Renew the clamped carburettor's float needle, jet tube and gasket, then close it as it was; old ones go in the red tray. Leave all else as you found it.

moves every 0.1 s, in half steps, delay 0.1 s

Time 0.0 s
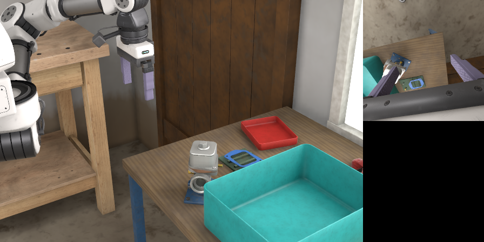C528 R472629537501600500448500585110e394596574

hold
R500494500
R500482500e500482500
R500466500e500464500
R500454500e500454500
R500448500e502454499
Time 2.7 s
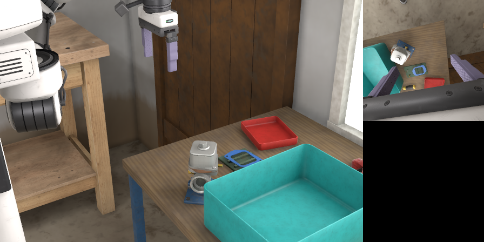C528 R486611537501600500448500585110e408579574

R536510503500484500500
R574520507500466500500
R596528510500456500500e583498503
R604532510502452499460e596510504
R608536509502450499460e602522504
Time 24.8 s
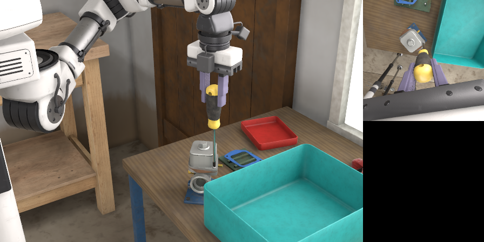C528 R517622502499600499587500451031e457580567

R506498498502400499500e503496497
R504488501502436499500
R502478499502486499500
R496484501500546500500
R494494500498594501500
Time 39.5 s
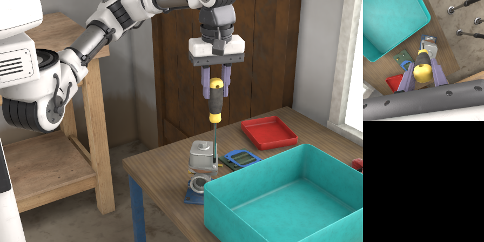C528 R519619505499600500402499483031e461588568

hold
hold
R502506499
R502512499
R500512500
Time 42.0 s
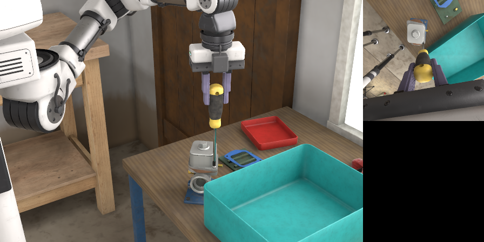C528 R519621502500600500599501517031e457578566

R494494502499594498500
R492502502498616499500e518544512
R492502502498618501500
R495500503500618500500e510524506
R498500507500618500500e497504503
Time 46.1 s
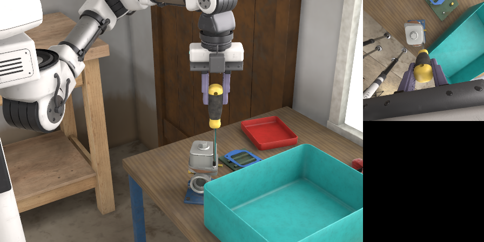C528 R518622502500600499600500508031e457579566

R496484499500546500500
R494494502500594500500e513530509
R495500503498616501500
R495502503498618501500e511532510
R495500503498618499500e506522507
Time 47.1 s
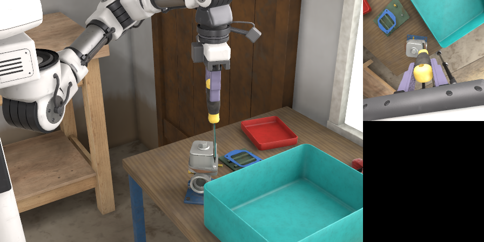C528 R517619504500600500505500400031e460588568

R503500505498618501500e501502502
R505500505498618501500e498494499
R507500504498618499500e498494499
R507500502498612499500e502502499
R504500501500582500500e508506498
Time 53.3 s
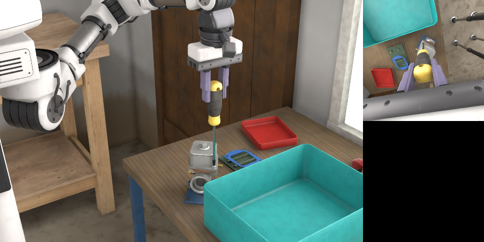C528 R518621505499600499418499443031e457582568

R497504495502390499500e498496499
R498504494502390499500e498494499
R498504494502392499500e500498500
R500504494502392499500e506506500
R503504495502392499500e503500497
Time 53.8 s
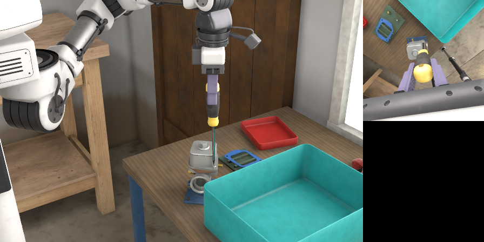C528 R516621504499600499505499400031e455579567

R505504495502390499500e506502498
R505504495502390499500e508506500
R505504497502392499500e505498497
R505504497502392499500e505500497
R508504498502390501500e500490494
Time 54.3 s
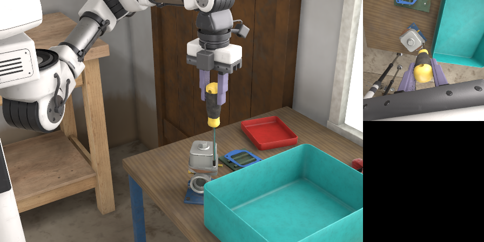C528 R517621502500600499587500451031e457579567

R508502500502398501500e505496495
R504492501502436499500e506502498
R500482500502486499500
R498484499500546500500
R494494500498594501500e515530509
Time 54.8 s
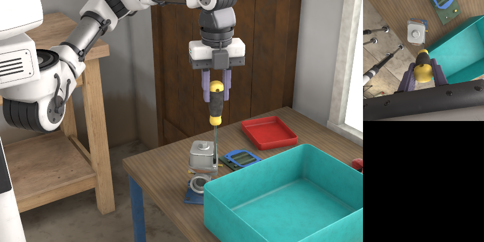C528 R518619502500600500599500515031e458579566

R494500502498614501500
R495500503498618501500e510530508
R495500505498618499500e506524507
R496500507499618498500e497508505
R498500507500618500500e495500503
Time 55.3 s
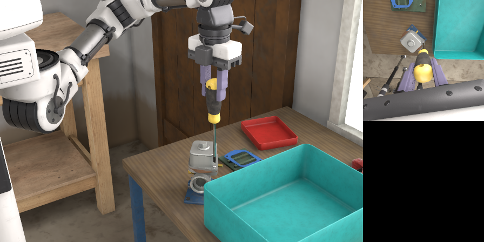C528 R517618503500600499566500424031e461587568

R500500506498618501500e499506502
R500500506498618501500e499504502
R502500508498618499500e499504502
R504500507498618499500e499504502
R505500505498620501500e496496501
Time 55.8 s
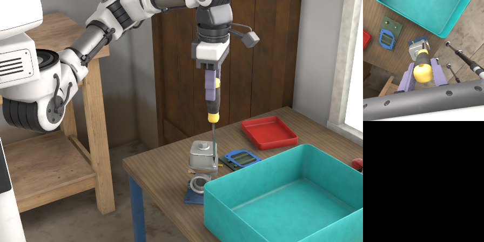C528 R517619505499600499461499408031e460588569

R507500502500620500500e499492498
R507500502499612498500e503498497
R504500501499580498500
R502500501500544500500e499496498
R502500499500520500500
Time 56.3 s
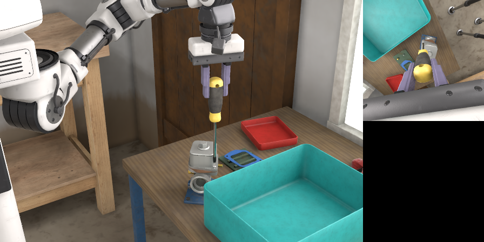C528 R518619505500600500402500483031e461588569

hold
hold
hold
R498508501
R498514501
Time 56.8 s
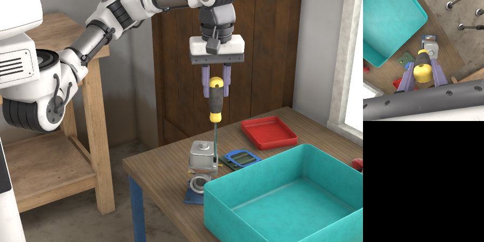C528 R519619505500600500400500491031e460587568

R500514500
R500508500
R500506500
hold
hold
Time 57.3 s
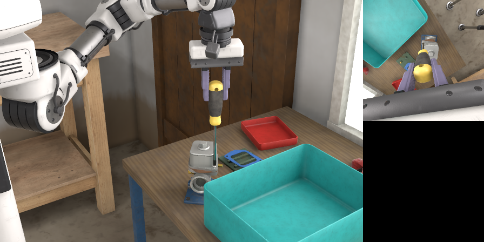C528 R518621505500600500400500491031e460589569

R500500500
R500496500
R499494498
R499496498
R500500500
R500504500
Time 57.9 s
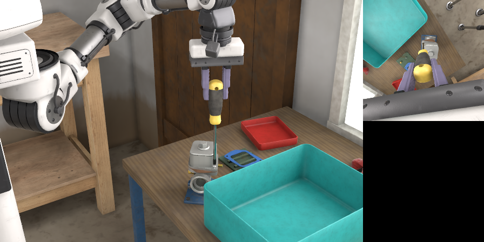C528 R518620505500600500400500491031e460588569

R500506500
R500506500
hold
hold
R498502501501462502500
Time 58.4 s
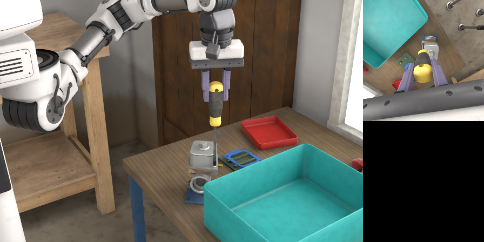C528 R519621505500600500400500491031e460589569

R494502500501424502500
R494502500500408500500
R494502500501408502500
R497502497501408502500e488474493
R497502495501408502500e495490497
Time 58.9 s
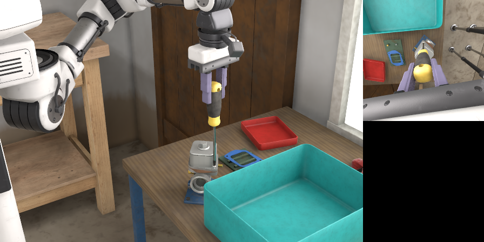C528 R517621505500600499430499428031e455580568

R497502495501408502500e504504501
R497502495500410500500e500500500
R499502496500426500500e504506501
R501502496500444500500e504508501
R501502498501452502500
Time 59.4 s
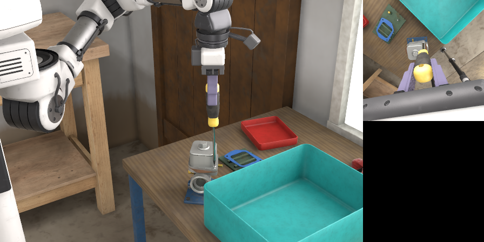C528 R517621504500600500501500400031e455579567

R501502498500454500500e502500499
R499502498500454500500e507512504
R501502498500458500500
R501500498500480500500
R500498500500502500500
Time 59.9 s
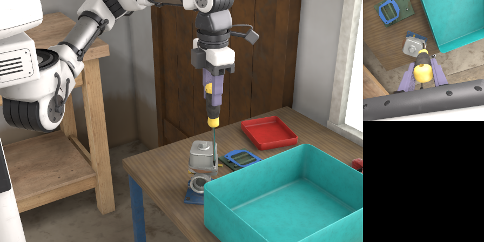C528 R517621503500600500540500409031e455579567

hold
hold
hold
R500476500500502500500
R500454500
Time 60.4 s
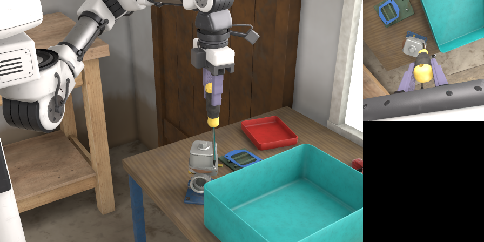C528 R517621503499600499538500407031e455579567

R500444500
R501444502500508500500
R495458512500542500500
R491472521500576500500e514540515
R489486528498594501500e511548520
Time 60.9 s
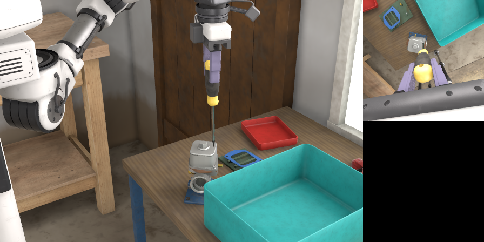C528 R516608505500600500516500401031e455576565

R487494530500600500500e492526517
R485496531500604500500e474502513
R485498531500604500500e466492511
R486502533500602500500e466496513
R486504533500602500500e472506513
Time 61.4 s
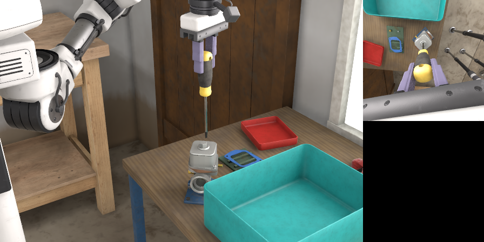C528 R512606513500600500429500429031e452582570

R487504530498604501500e470502512
R487506530498604501500e468500511
R485508531500604500500e468502511
R487512530500600500500e465498509
R492522523500578500500e474508511
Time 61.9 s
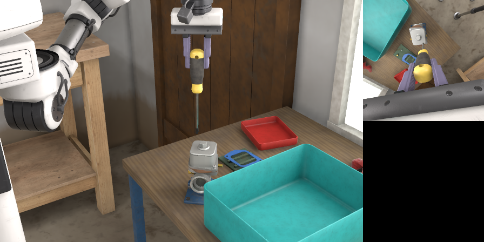C528 R508608522500600500402500518031e444583573

R493528514500552500500e482512511
R496520507501526502500e489504505
hold
R500500500500502500500
hold
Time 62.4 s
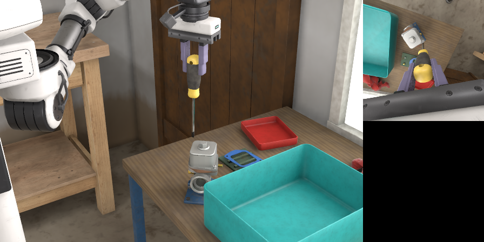C528 R507613525500600501413499549031e439584575

hold
R501506498498538501500e505510503
R503512495498576501500e503512505
R502516493500596500500e501502502
R500516494500602500500e502506501
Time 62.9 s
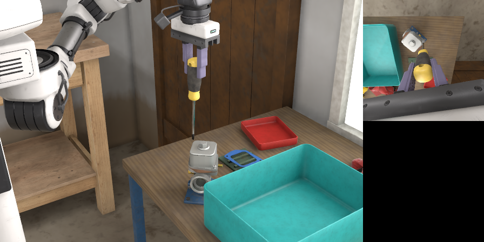C528 R507614524500600500437500578031e440585575

R500516494500604500500e503510503
R501516496498598501500e503510503
R501516498498572501500e496500501
R501516498500542500500e498500501
R499510498500518500500e499504502
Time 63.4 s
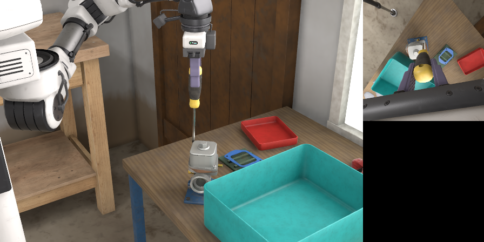C528 R508619523500600500514500599031e440587576

R500504500500506500500
hold
R500498500
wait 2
R500506500
R500512500
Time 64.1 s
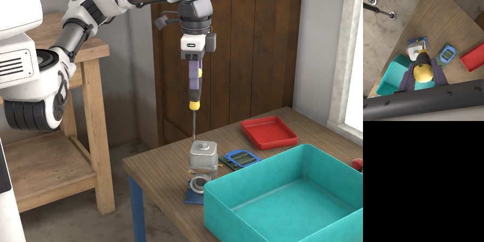C528 R508620523500600500519500598031e440587576

R500512500
R500508500
R500504500
hold
hold
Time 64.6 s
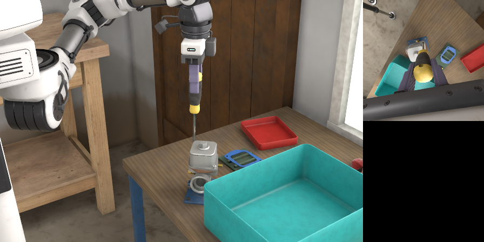C528 R508622523500600500519500598031e440588576

R501500502500454500500
R500500506500408500500
R498500507502390499500e465446484
R498500507502390499500e479468491
R498500507501390502500e489486497
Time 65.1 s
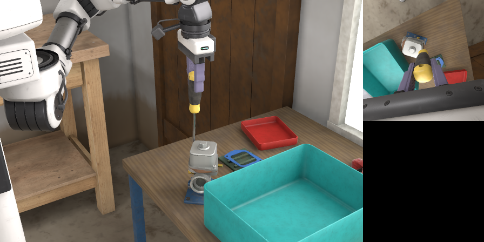C528 R508622524500600500455500589031e436581575

R498500507501390502500e494496500
R495500503502390499500e497506503
R492500502502390499500e492502502
R494500502500388500500e491494498
R494500502500388500500e492496500
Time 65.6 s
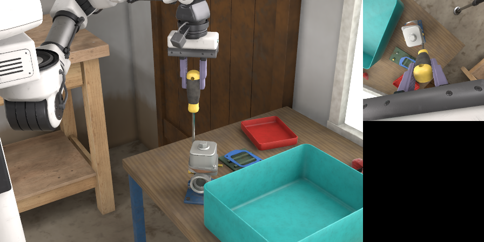C528 R506622525500600500400500507031e433580574

R494500500500390500500e494498500
R493500498500390500500e494502502
R495500495500390500500e501508502
R495500495500390500500e503510503
R497500495500388500500e498496499
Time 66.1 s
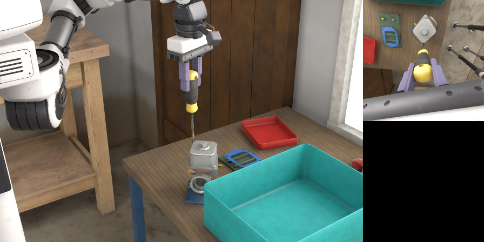C528 R505622525500600500443500418031e432580574

R498500492500388500500e499494498
R498500492500390500500e504500499
R500500494500390500500e504502499
R502500493500390500500e504500499
R502500493500390500500e510504499
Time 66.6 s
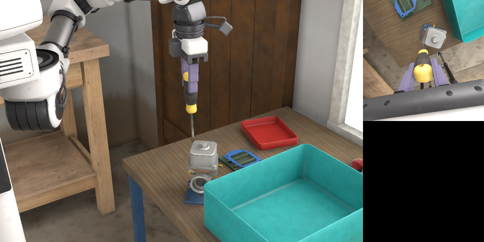C528 R504622523500600500543500410031e432579574

R505500495500388500500e509506502
R505498497500396500500e504498499
R503490497500436500500
R499480498500484500500
R498482501500546500500
